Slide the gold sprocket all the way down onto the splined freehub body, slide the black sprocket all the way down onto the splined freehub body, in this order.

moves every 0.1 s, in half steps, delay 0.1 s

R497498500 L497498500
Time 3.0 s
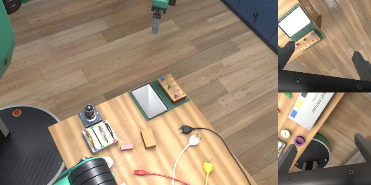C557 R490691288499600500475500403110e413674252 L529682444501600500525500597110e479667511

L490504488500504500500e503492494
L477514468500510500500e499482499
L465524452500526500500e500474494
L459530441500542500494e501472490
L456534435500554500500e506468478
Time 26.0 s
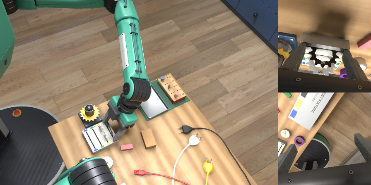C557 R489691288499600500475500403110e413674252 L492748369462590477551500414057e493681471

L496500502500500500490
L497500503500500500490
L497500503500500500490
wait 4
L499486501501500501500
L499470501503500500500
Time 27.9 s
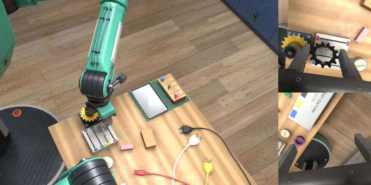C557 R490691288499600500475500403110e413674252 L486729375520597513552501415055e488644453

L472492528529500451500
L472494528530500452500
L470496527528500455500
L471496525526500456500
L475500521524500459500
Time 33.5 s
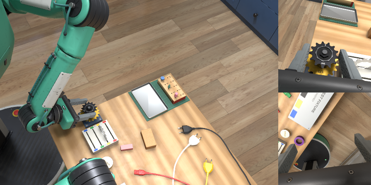C557 R489691288499600500475500403110e413674253 L473738386574548547554500416055e473644409

hold
L499500501
hold
hold
L499500501
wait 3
L500504503
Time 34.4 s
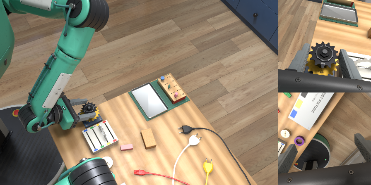C557 R489691288499600500475500403110e413674253 L473738386574548547554501416055e473644409

L500508503499500501500
L500510503
L500512503
L499514501
L499516501
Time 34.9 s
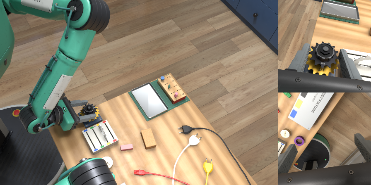C557 R489691288499600500475500403110e413674253 L473741386574548547554501416055e473646408

L497512503
L497508503500500500500
L499504501
L499502501
hold
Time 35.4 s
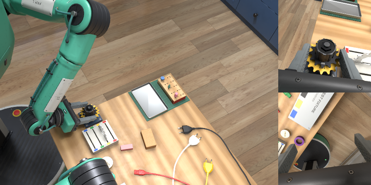C557 R489691288499600500475500403110e413674253 L473744386574548548554501416055e473648407

hold
L500502503500500500510
L500502503500500500508
L499500501
L497500503
L497496503
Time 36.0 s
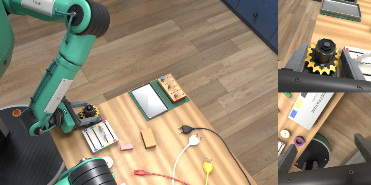C557 R489691288499600500475500403110e413674253 L473744386574548548554501416064e473649407

L497476503
L499452501499500501529
L494432500493500510500
L490420496489500517540
L480420490484500526519
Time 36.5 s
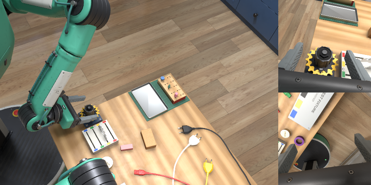C557 R489691288499600500475500403110e413674253 L472733386571553546554501416102e474638416

L469426483482498529500e507446569
L465436482485498522500e485438540
L467452483491500513500e475446515
L480472490496500507500e485472505
hold
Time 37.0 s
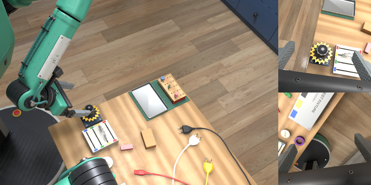C557 R489691288499600500475500403110e413674252 L465716381559571538554500416110e471624426

hold
L500500503
hold
hold
hold
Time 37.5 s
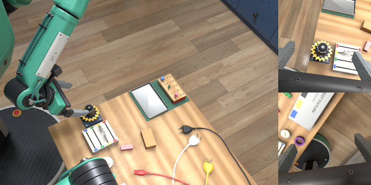C557 R490691288499600500475500403110e413674253 L465716381559571538554501416110e471624426

hold
hold
hold
hold
hold
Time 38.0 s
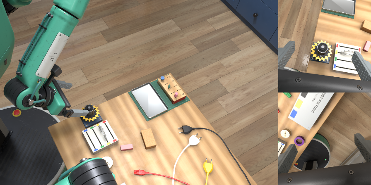C557 R490691288499600500475500403110e413674253 L465716381559571538554501416110e471624426

hold
hold
hold
hold
hold
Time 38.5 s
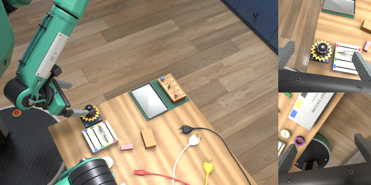C557 R490691288499600500475500403110e413674253 L465716381559571538554501416110e471624426

done
